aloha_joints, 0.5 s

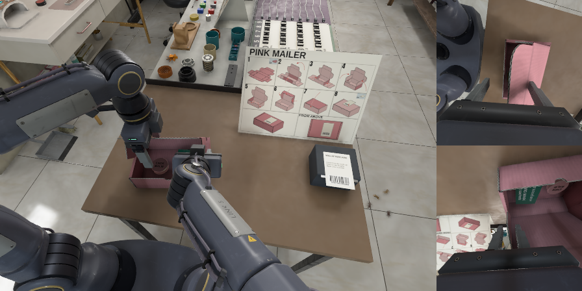R joints 14 -10 53 134 -60 33 72, 381 -91 142, 75 9 -65, -11 99 2, 26. L joints -62 18 -26 89 -7 88 -44, 347 29 194, -3 0 -100, 99 13 -3, 85. Torso joints 411. Base. Camera 49 -205 677, 56 12 -82, 16 -99 -3
[-1.090, 0.317, -0.447, 1.555, -0.119, 1.537, -0.771, 0.78, 0.250, -0.183, 0.930, 2.331, -1.051, 0.576, 1.265, 0.23, 0.411, 0.000, 0.000, 0.000]

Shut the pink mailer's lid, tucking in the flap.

[-1.089, 0.317, -0.448, 1.555, -0.118, 1.537, -0.771, 0.77, -0.132, -0.251, 0.238, 2.124, -0.329, 0.763, 0.284, 0.47, 0.411, 0.000, 0.000, 0.000]
